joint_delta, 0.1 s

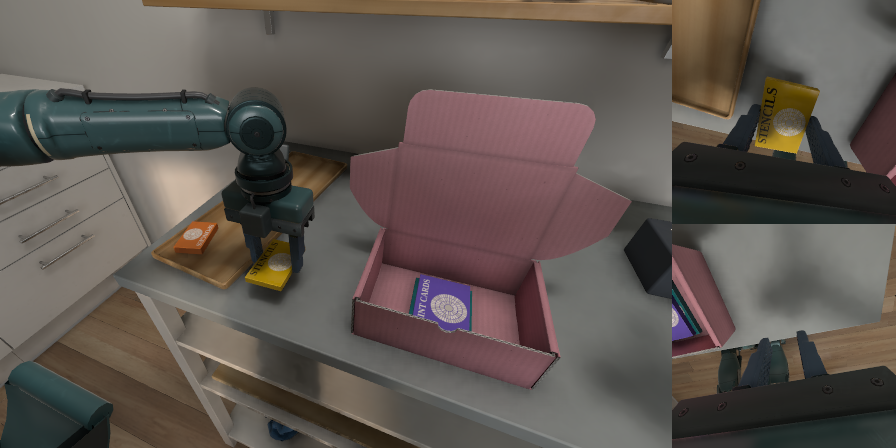R joints 132 55 -116 117 115 -89 54, 381 -236 962, -1 -1 -100, 3 -100 1, 32. L joints 108 58 -104 117 99 -88 61, 399 242 878, -1 1 -100, 6 -100 -1, 57. Torso joints 273. Base. Head 22 38. Camera 110 32 1214, 73 29 -62, 37 -93 0

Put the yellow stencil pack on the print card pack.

R500500500499500500499500 L557477521489561458508497 B500500500 E499500
